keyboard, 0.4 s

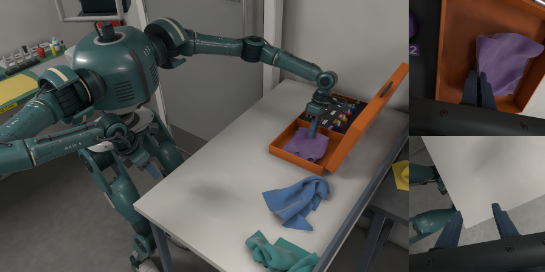R -225 714 758, 28 94 20, 59 0 -80, 50. L 329 840 1027, -22 94 -25, -61 -34 -72, 4. Base. Camera 879, -6 62 78, 100 9 0

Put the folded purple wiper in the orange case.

L> d6 f3 w7 z2
